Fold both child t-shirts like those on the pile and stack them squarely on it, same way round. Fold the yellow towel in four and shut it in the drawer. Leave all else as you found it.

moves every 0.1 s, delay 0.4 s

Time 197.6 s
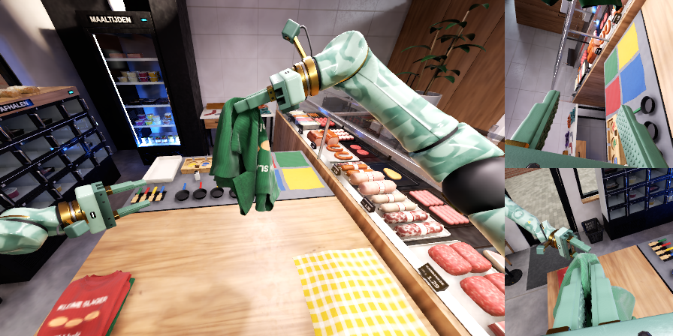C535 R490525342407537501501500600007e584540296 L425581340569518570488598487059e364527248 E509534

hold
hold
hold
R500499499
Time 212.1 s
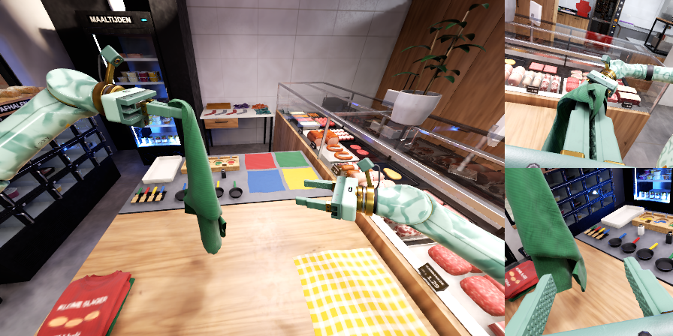C535 R532579337416526547549500587070e623575255 L463526344599517501501500400003e378551287 E509534

hold
hold
hold
hold
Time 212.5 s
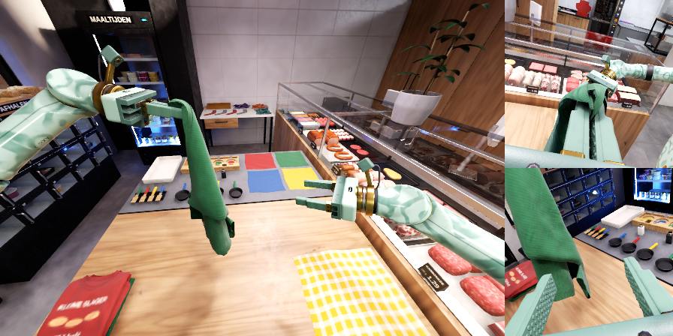C535 R532579337416526547549500587070e623575255 L463526344599517501501500400003e378551287 E509534

hold
hold
hold
hold
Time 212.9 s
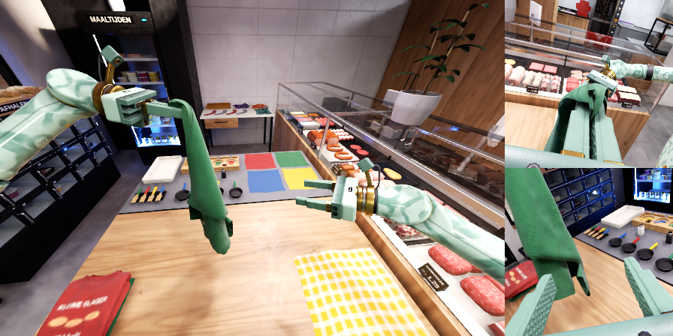C535 R532579337416526547549500587070e623575255 L463526344599517501501500400003e378551287 E509534

hold
hold
hold
hold
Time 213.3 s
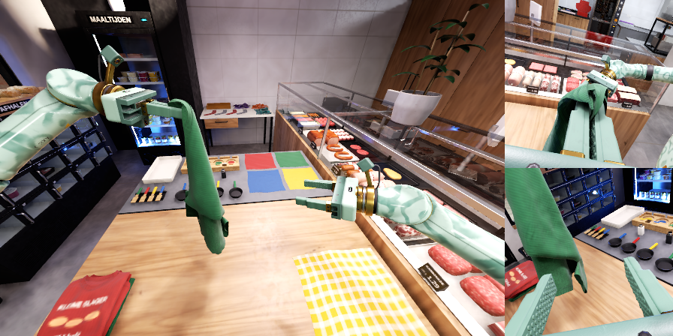C535 R532579337416526547549500587070e623575255 L463526344599517501501500400003e378551287 E509534

hold
hold
hold
hold
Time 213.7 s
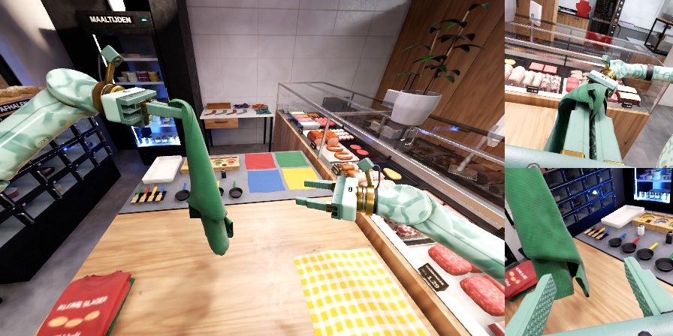C535 R532579337416526547549500587070e623575255 L463526344599517501501500400003e378551287 E509534

hold
hold
hold
hold
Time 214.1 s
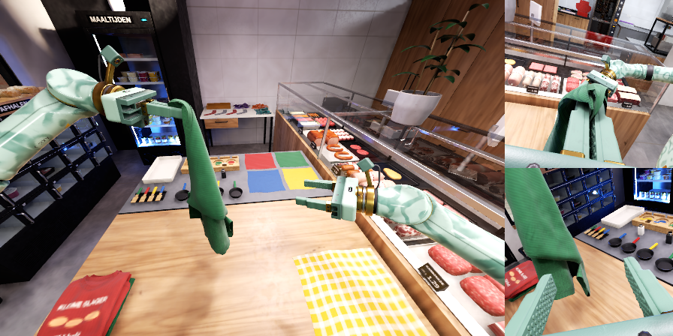C535 R532579337416526547549500587070e623575255 L463526344599517501501500400003e378551287 E509534

hold
hold
hold
hold
hold
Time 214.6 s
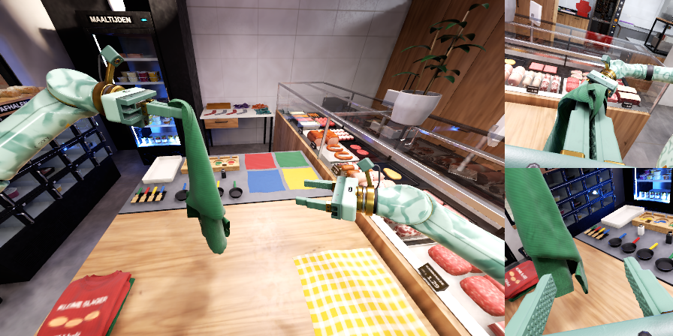C535 R532579337416526547549500587070e623575255 L463526344599517501501500400003e378551287 E509534

hold
hold
hold
hold
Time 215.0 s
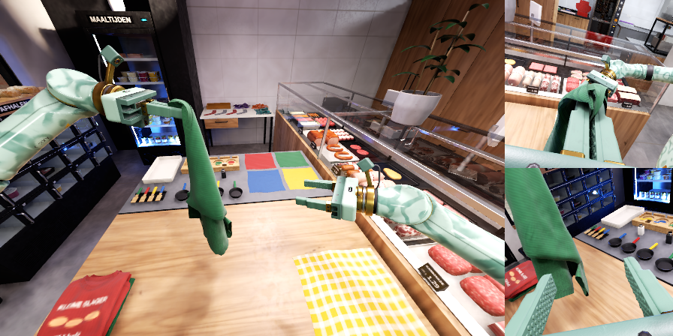C535 R532579337416526547549500587070e623575255 L463526344599517501501500400003e378551287 E509534

hold
hold
hold
hold
hold
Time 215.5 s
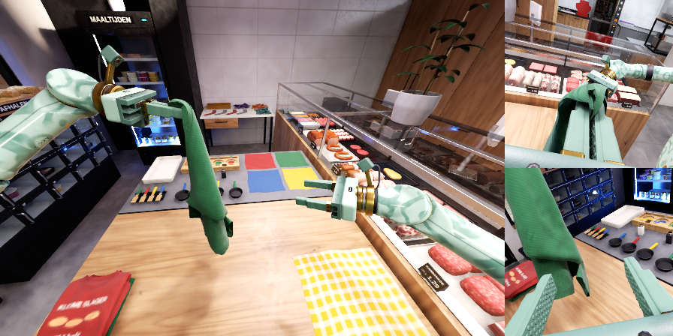C535 R532579337416526547549500587070e623575255 L463526344599517501501500400003e378551287 E509534

hold
hold
hold
hold
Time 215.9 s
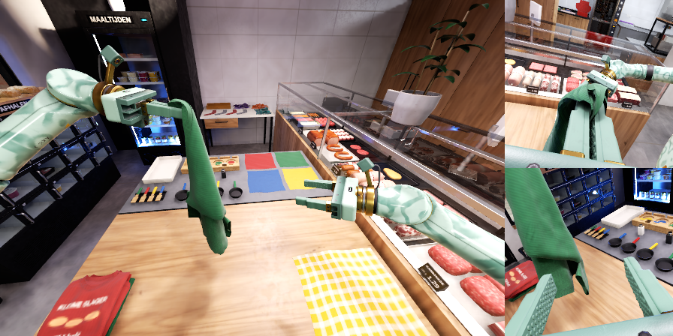C535 R532579337416526547549500587070e623575255 L463526344599517501501500400003e378551287 E509534

hold
hold
hold
hold
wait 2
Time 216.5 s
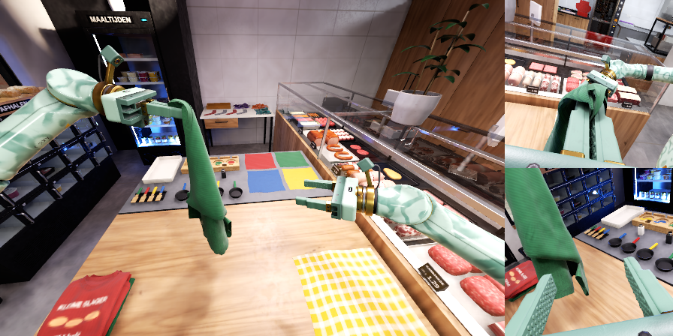C535 R532579337416526547549500587070e623575255 L463526344599517501501500400003e378551287 E509534

L500499500502499497500
L501498500505498494500
L501496500508498490500
L501495500509498486500
L502495500509497484500
L502495501509495484500
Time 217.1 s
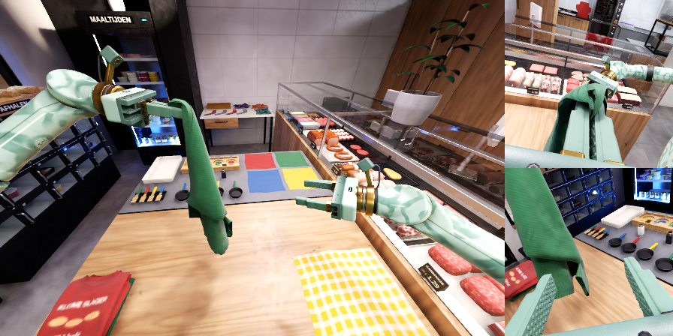C535 R532579337416526547549500587070e623575255 L463526344599515502502501400003e378551286 E509534

L501495501509494485500
L501494500508493485500
L501494501506492485500
L501495501504491485500
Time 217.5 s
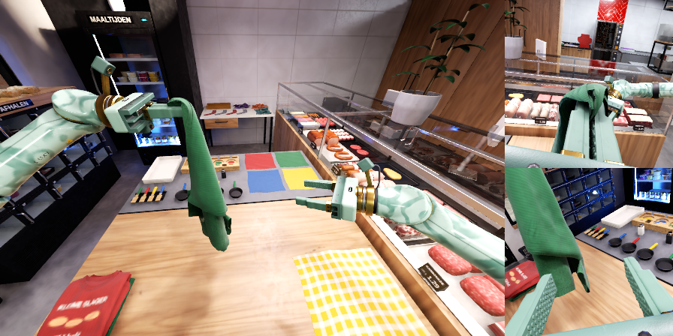C535 R532579337416526547549500587070e623575255 L464524344600496506507513401003e377557283 E509534

L500496502503489486500
L500496502502488487500
L500496502500487488500
L500497503498485490500
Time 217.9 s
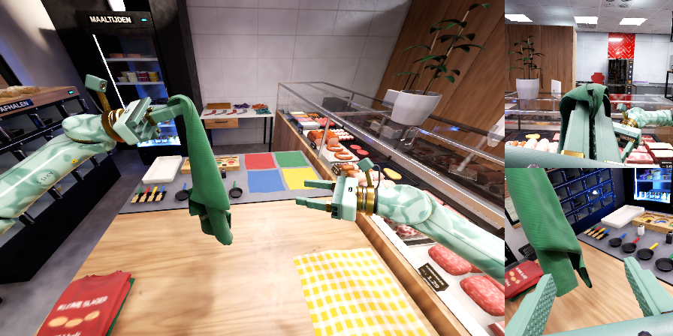C535 R532579337416526547549500587070e623575255 L464522345595473515521521405003e377566280 E509534

L500498503496484493500
L500498503494485496500
L500499504492485498500
L500500504491485500500
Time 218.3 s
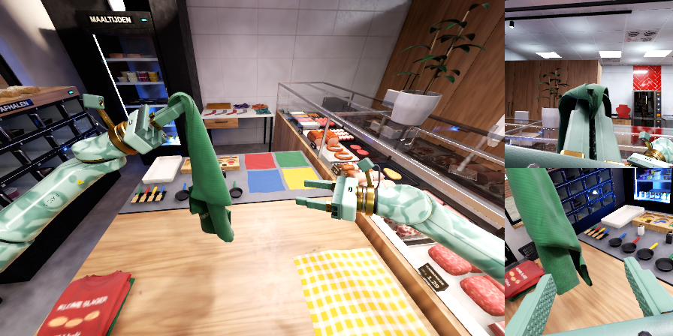C535 R532579337416526547549500587070e623575255 L463520346584454530542517411003e379577276 E509534

L500501503490485503500
L500502503490486505500
L499502503490488507500
L498502503489489509500
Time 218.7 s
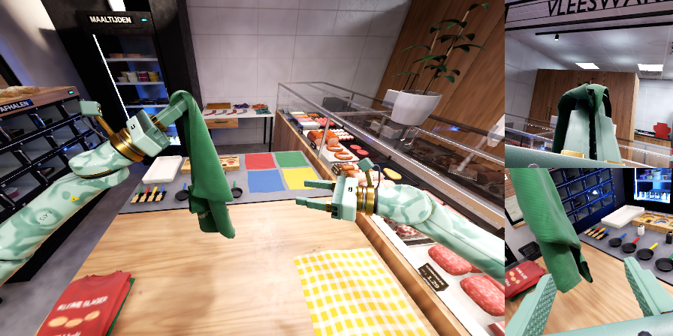C535 R532579337416526547549500587070e623575255 L463520348570452553562506422003e379579273 E509534

L498503503489489511500
L499503502489490512500
L499503501490493513500
L500503501490494514500
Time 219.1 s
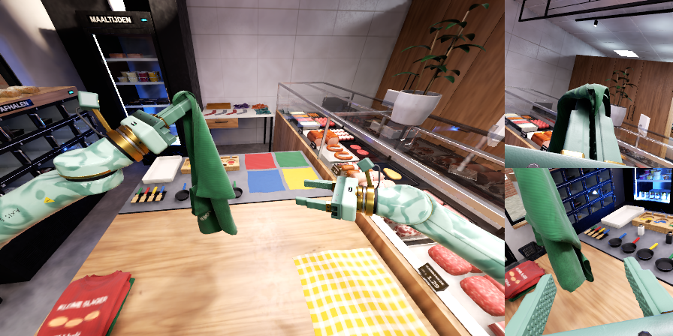C535 R532579337416526547549500587070e623575255 L464521349560466572577499436003e373565273 E509534

L500503500490495514500
L500503500490496514500
L500504500490497515500
L501503499491498516500
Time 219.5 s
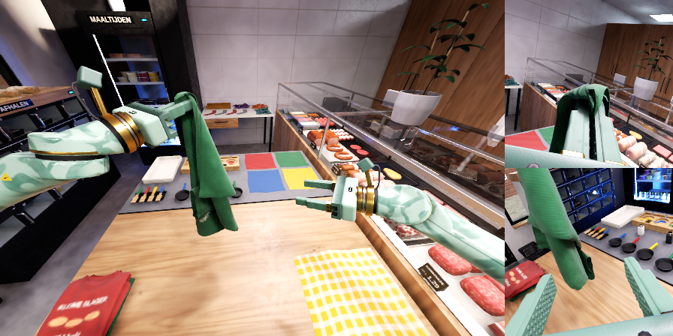C535 R532579337416526547549500587070e623575255 L463522350553489584585505447003e371553276 E509534

L501503499492499516500
L500503499492499516500
L499503499492499516500
L499503499492500516500
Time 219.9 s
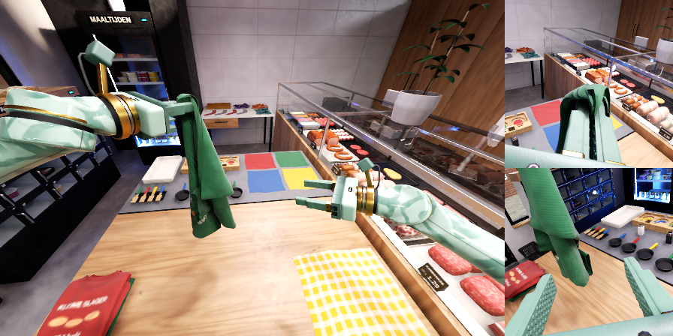C535 R532579337416526547549500587070e623575255 L463524350547513587586516452003e374547282 E509534

L500502499493501516500
L500501498493502516500
L499502498493503517500
L499502498493503517500
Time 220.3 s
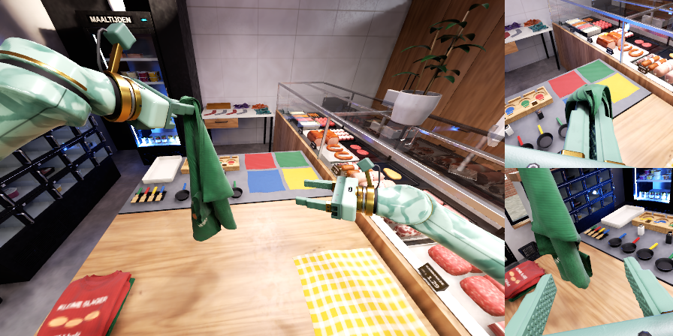C535 R532579337416526547549500587070e623575255 L463525350539535585581531450003e379541289 E509534

L499501498494503516500
L499501498495504516500
L499501498494505516500
L499501498494505516500
